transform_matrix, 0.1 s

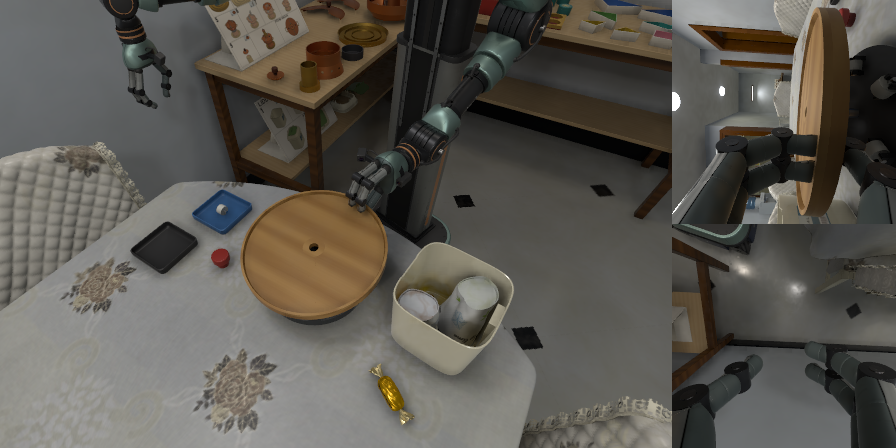R 519 -421 114, 0 0 -100, 94 34 0, 39, tips 0 -29 145, 12 27 147, -12 28 147. L 451 237 139, 100 5 -5, -5 -1 -100, 8, tips 0 45 146, 12 20 117, -12 20 118. Base. Camera 783 565 611, -45 -49 -75, -73 68 -1
right matrix: -0.341 0.940 0.000 0.519 0.940 0.341 0.001 -0.421 0.001 0.001 -1.000 0.114; gripper: 0.039; thumb: 0.000 -0.029 0.145; index: 0.012 0.027 0.147; middle: -0.012 0.028 0.147
left matrix: 0.055 -0.047 0.997 0.451 -0.998 -0.007 0.055 0.237 0.004 -0.999 -0.047 0.139; gripper: 0.008; thumb: 0.000 0.045 0.146; index: 0.012 0.020 0.117; middle: -0.012 0.020 0.118
base: 0.000 0.000 0.000

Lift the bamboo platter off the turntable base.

right matrix: -0.207 0.978 0.000 0.518 0.978 0.207 0.002 -0.422 0.002 0.000 -1.000 0.114; index: 0.012 0.028 0.147
left matrix: 0.055 -0.025 0.998 0.430 -0.998 -0.005 0.055 0.240 0.003 -1.000 -0.025 0.186; gripper: 0.000; thumb: 0.000 0.027 0.145; index: 0.012 0.025 0.111; middle: -0.012 0.025 0.111
